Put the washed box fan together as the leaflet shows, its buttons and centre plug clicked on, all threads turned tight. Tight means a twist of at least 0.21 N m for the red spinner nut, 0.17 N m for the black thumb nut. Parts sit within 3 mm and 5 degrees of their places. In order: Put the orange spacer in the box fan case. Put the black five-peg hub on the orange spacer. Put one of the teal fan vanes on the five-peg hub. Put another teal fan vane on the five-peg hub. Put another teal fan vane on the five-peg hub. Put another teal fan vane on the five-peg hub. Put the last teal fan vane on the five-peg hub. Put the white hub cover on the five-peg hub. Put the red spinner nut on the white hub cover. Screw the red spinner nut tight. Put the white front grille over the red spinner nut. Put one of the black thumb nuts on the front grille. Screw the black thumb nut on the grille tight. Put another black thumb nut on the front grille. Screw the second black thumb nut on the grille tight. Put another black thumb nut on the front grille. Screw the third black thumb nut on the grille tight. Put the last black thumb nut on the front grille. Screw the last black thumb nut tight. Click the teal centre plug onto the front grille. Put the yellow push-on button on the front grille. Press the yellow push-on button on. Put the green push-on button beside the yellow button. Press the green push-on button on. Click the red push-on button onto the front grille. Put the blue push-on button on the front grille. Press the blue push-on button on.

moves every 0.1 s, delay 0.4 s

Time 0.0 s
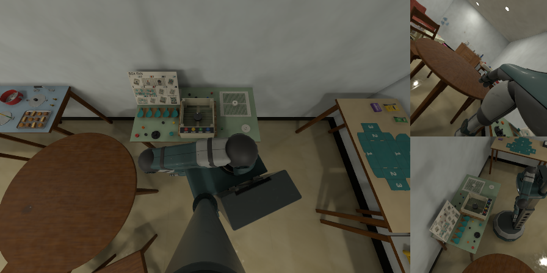C570 R455732269452588495412452500096t515488623i521606624m504606625e444636272

hold
B503500498
B511500493
B523500485
B535499477
B545499470
R500500502 B554498465
B560498461
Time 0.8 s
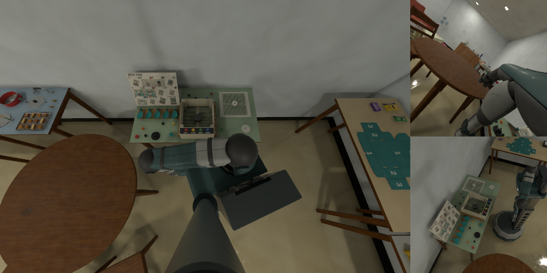C569 R455732270452588495412452500096t515488623i521606624m504606625e443636272

B564498458
B567497458
B568497456
B566497458
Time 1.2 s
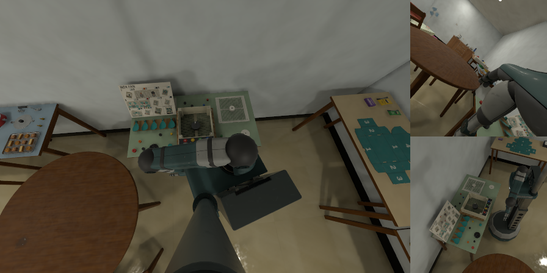C570 R455732269452588495412452500096t515488623i521606624m504606625e445636269

B562498461
B556498465
B548498469
B539499474
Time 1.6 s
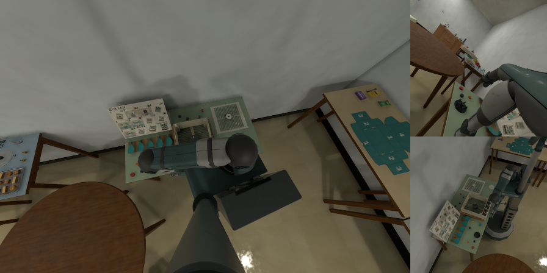C570 R455732269452588495412452500096t515488623i521606624m504606625e445636268

B529499482
B518499489
hold
R501500498
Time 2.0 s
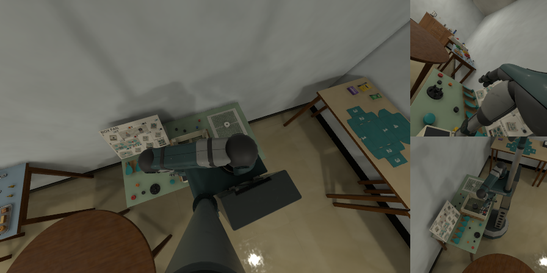C570 R455732268453588495412452500096t515488623i521606624m504606625e445636269

hold
R500500500
hold
hold
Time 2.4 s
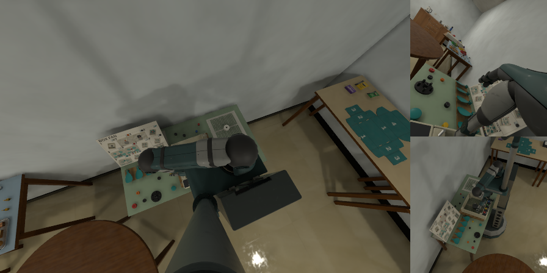C570 R455732268452588495412452500096t515488623i521606624m504606625e444636272

hold
B500500500
hold
Ri501500500
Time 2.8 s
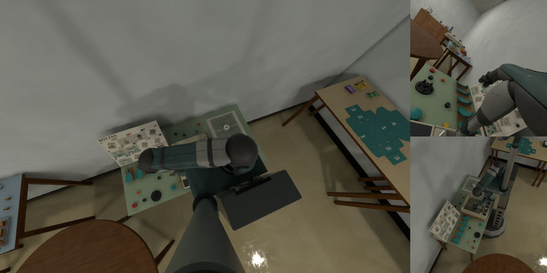C570 R455733269452588495412452500096t515488623i521606624m504606625e444636272

Ri502500500m501500500
Rm502500500
Rm502500500
hold
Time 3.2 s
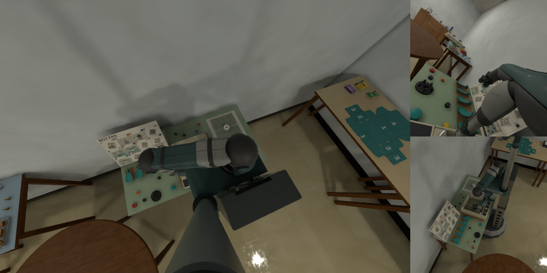C570 R455733269452588495412452500096t515488623i521606624m504606625e444636272

Ri501500500
hold
R500500500t500502501i500497501m500498500
R492501498500499500500t500511501i500485501m500488500
R480503494500498500500t500512501
R467506490500497497500t500512501i500489500m500488500
R457508486501496493500t500508501i500490500m500488500
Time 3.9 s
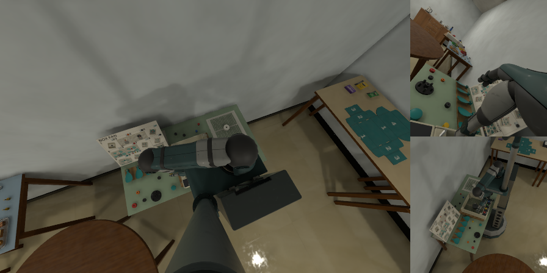C570 R455733269452588495412452500096t515488623i524605624m506606625e444636272

R451509484502495491500t500504499i500489500m500488500
R450509484502496491500t500502498i500489500m500488500
R449509484502496491500t500507499i500489500m500488500
R449510483502497490500t500510500i500495500m500493500
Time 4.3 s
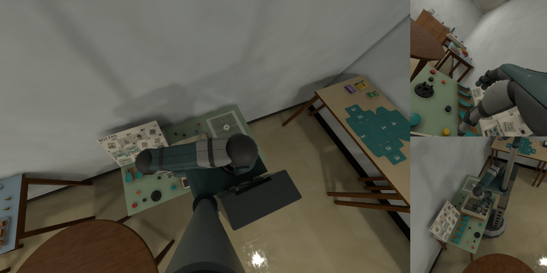C570 R447734266454589494411454497078t515499625i524590626m506594625e442631270

R449510483502497489500t500511500i500495500m500495500
R449510483502497489500t500511500m500497500
R449510484502497490500t500503499i500496499m500496499
R449510484502497490500i500499500m500499500
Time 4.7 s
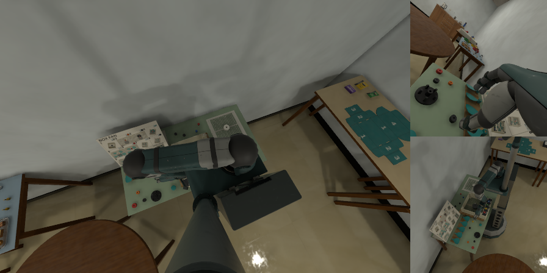C570 R427739260466594494407465491058t515506625i524578626m506579625e441616266

R450510483502497490500t500505499i500498499m500497499
R450510483502498491500t501516498i499494499m500493499
R451510484502498492500t500500501i500501500m501500500
R452510485502498493500t500499501m500503501
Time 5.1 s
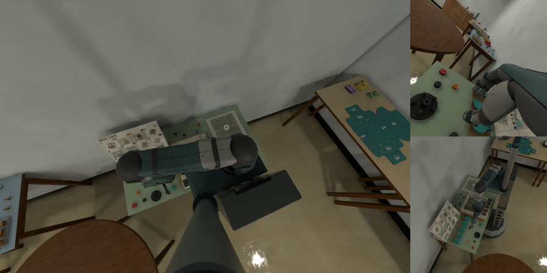C570 R405743252481598496403480486040t515518624i524572626m506574625e441609262

R460508487502498495500
R470506490501499497500
R483503494
R494501498500500500500
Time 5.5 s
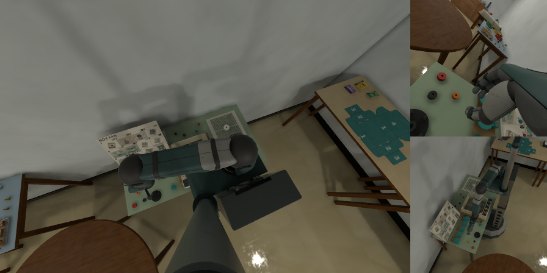C570 R384748245494600498402494482028t516526623i523568625m506569624e442613260

hold
hold
hold
R500503500e500503500
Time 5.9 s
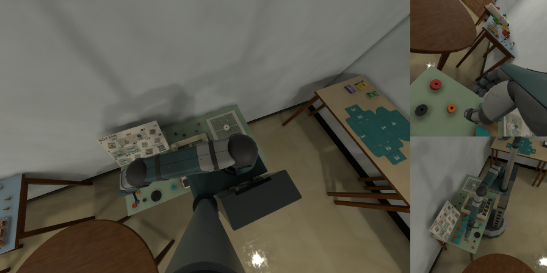C570 R371751241500600500402500480037t515521624i524573625m506573625e443622259

R500511500e500511500
R501519500e500519500
R501524500e500523500
R500524500e500525500
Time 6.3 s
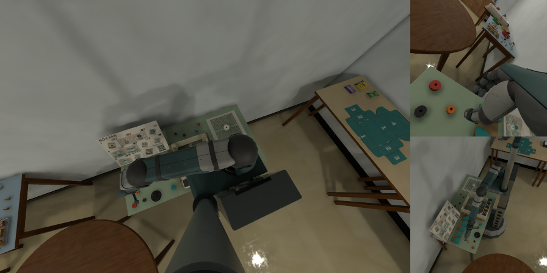C570 R371751241500600500402500480037t515521624i524573625m506573625e443622259

R500522501e500523500
R500515501e499515500
R500507500
hold
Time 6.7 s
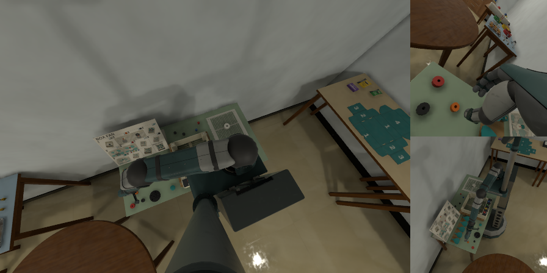C570 R371752241500600500402500480037t515521624i524573625m506573625e443622259

hold
hold
hold
R500501500
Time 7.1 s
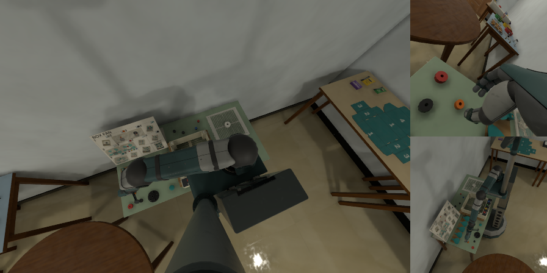C570 R371750241500600500402500480037t515521624i524573625m506573625e443622259

R501506500e500506500
R501513500e500513500
R500519500e500519500
R500520500e500520500
R500516500e500516500
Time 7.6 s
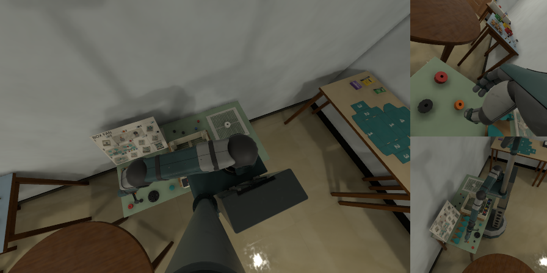C570 R371751241500600500402500480037t515521624i524573625m506573625e442622259

R500508500
hold
hold
R495508500
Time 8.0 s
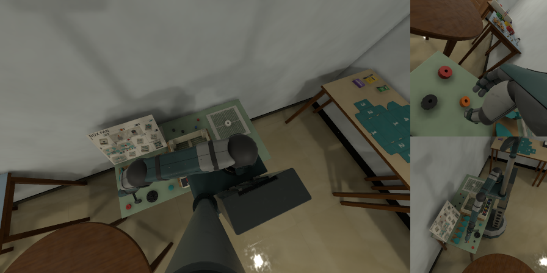C570 R371751241500600500402500480037t515521624i524573625m506573625e443622259

R490515499
R491519499
R496518499
R499513500
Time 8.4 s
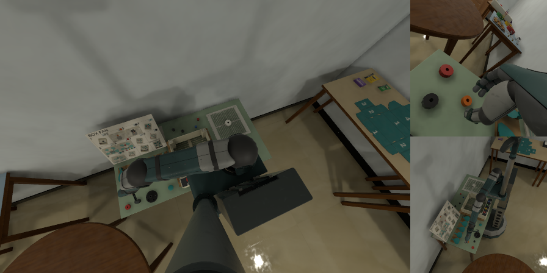C570 R371751241500600500402500480037t515521624i524573625m506573625e442623259

R500508500
R500507500
R500507500
R501507500
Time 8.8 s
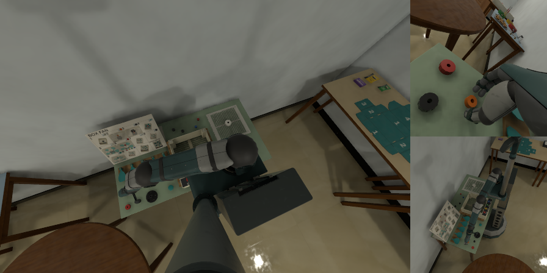C570 R368759240500600500402500480037t515521624i524573625m506573625e444633260

Rt500501500
hold
Rt500502500m501500500
hold
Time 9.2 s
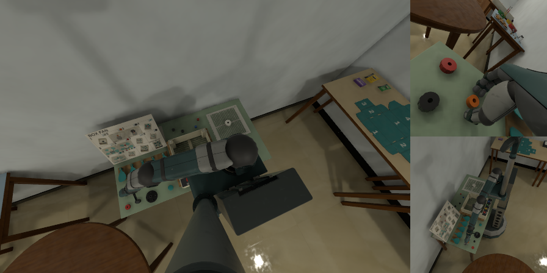C570 R367760240500600500402500480038t515520624i524573625m506573625e445637260

R502503500
R501500500t500506500i500496500m500495500
hold
R501500500i500495500m500495500
Rt500505500i500496500m500495500
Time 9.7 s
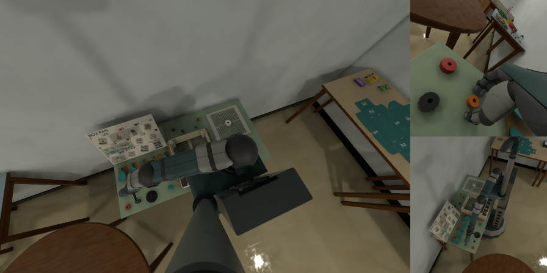C570 R367760240500600500402500480038t515520624i524573625m507573625e445637260

Rt500504500i500496500m500495500
Rt500505500i500496500m500495500
Rt500505500i500495500m500495500
Rt500505500i500495500m500495500
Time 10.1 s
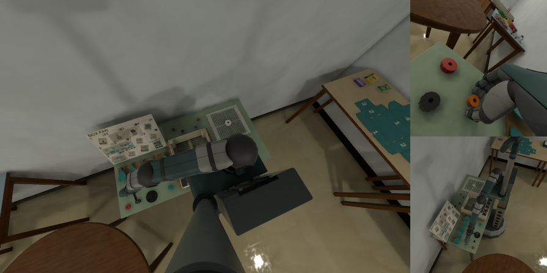C570 R368760240500600500402500480028t515524624i524568625m507568625e445636260

Rt500505500i500495500m500495500
Rt500502500i500499500m500499500
Rt501509498i500497499m500498499
Rt501515495i499495498m499495497
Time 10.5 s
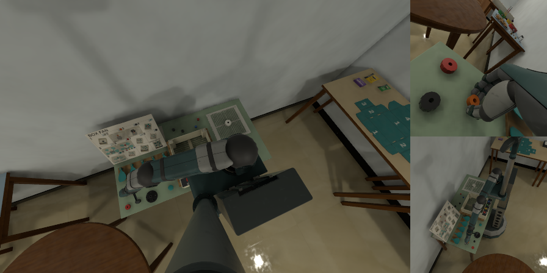C570 R368760240500600500402500480019t515528625i524563625m507562625e445636260

R500499500t502518494i499493497m499493496
R500492500t502516495
R500485500t501516495i498490497m500492497
R500482500
R500484501
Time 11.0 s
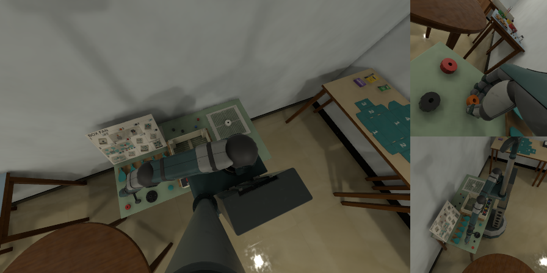C570 R368760240500600500402500480016t515530625i524562626m507560625e445636260

R500490500
hold
hold
Rt501511497i499492498m500495498
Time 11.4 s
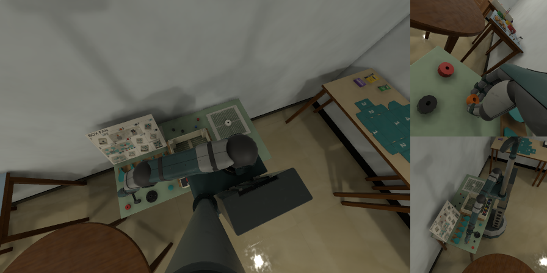C570 R368755240499600500402499480014t515531624i524562625m506560625e444630260

R501499502
R508495510500501500500
R516490519500503500500
R525486528500505500500
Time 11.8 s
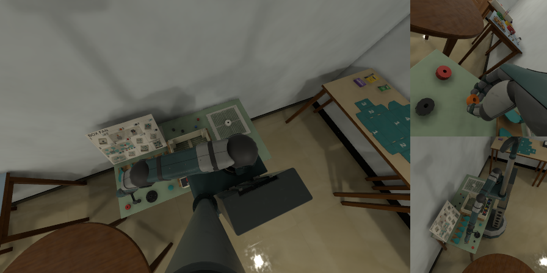C570 R368753240500600500402500480014t515531624i524562626m507560625e443627259

R531483534500506500500t501512497m499494498
R534481536500506499500t502514496i498491497
R536480537500506499500t502516495m499493497
R538480536500506499500t502517495i498490497
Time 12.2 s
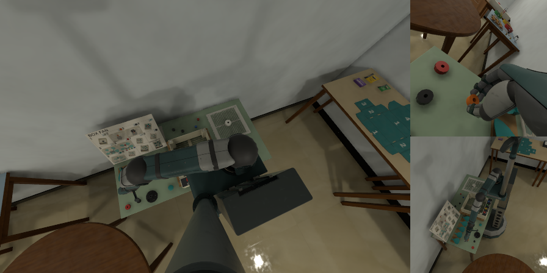C570 R372750245499600500402499483015t515531624i524562626m507560625e442622261

R538481536500507499500
R539481535500507499500
R540481534500507500500
R541481532500507500500
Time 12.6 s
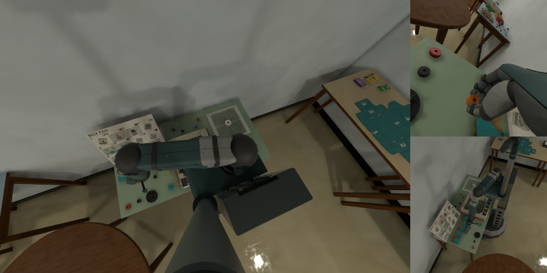C570 R387742260499600500400499492014t515531624i524562626m506559625e441607268

R541482531500507499500
R543484531500508499500
R544487531500509499500
R546491530500509499500
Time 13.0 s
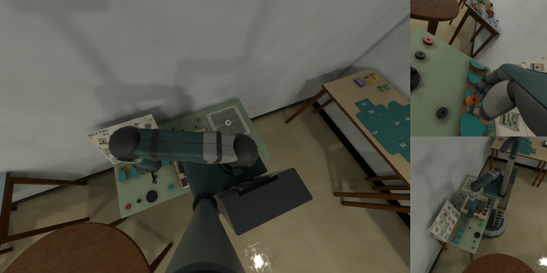C570 R403733274499600500400499502014t515531624i524562626m506559625e442595277

R547493528500509500500
R548496527500510500500
R549498526500511499500
R550500525500512499500
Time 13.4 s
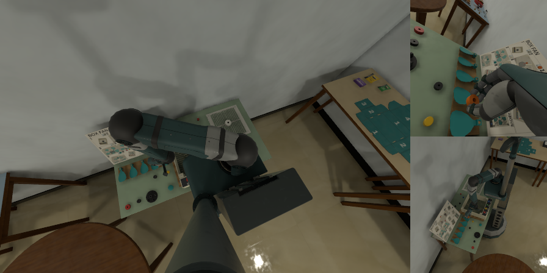C570 R421727287500600499401500514014t515531624i524562626m506559625e445587286

R550500523500512500500
R552501521501513500500
R552501520500515500500
R550503518500516500500
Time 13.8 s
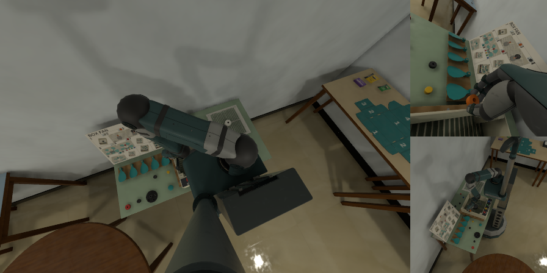C570 R442725298500600499404500530014t515531624i524562626m506559625e447587298

R547505515500515499500
R536508511500512499500
R523510507501508500500
R512507503501504500500
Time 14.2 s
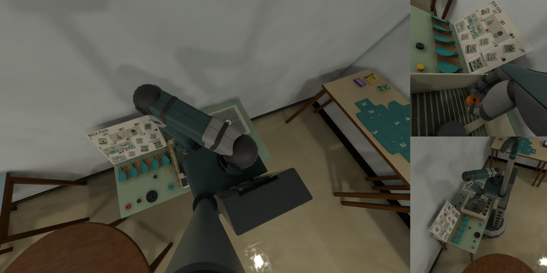C570 R463725306499600499413500549014t515531624i524562626m506559625e451595314

hold
hold
R500500501t502516495i498489496
hold
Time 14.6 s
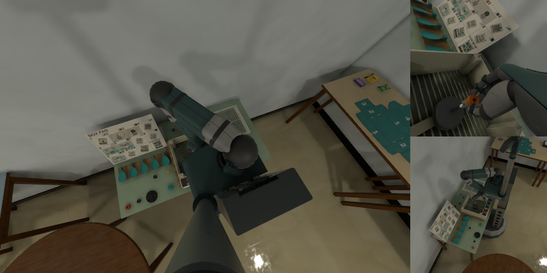C570 R476729310500600500421500562014t515531624i524562626m506559625e458605328

hold
R498505499500499500500
R497510497500498500500
R497511497500498500500
R498509498
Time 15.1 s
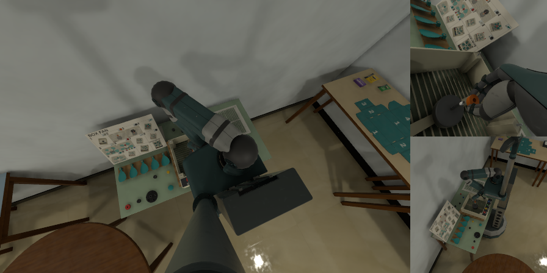C570 R477729310500600500421500562014t515531624i524561626m506559625e459607329

R499508499500499500500
R499506500
R500506500
R500506500
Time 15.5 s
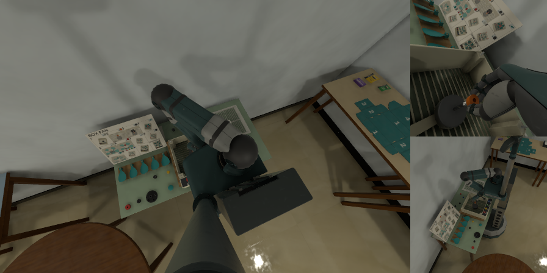C570 R476732309500600500420500560014t515531624i524561626m506559625e458610328

hold
hold
hold
R500509500
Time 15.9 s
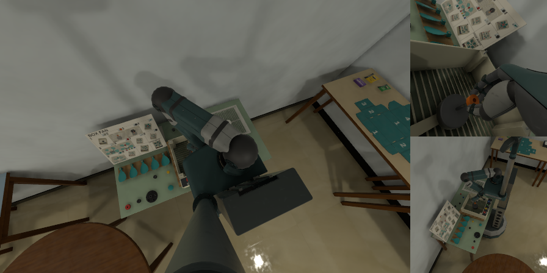C570 R475735309500600500420500560014t515531624i524561626m506559625e457613327

R500518500
R500522500
R500522500
R501521500
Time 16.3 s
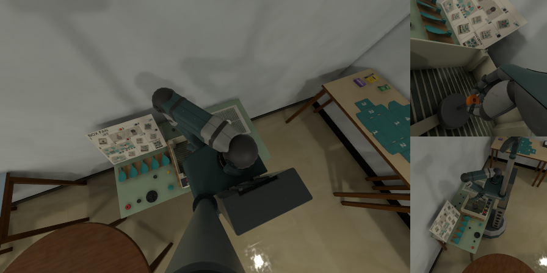C570 R475736309500600500420500560014t515531624i524561625m506559625e457613327

R501518500
R500513500
R500508500t502513496i498492497m500496498
Rt501504499i499497499m500499499
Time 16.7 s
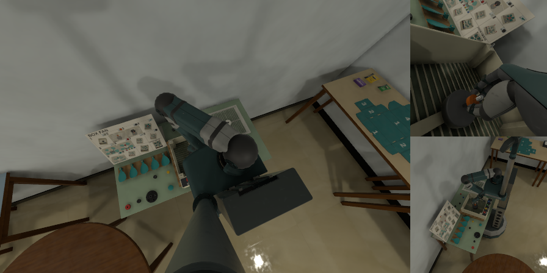C570 R475745309500600500420500560014t515531624i524561625m506559625e457622327

Rt500499500i500501500m500501500
R500500500t500497500i500503500m500503500
Rt500495500i500505500m500505500
Rt500490500i500511500m500513500
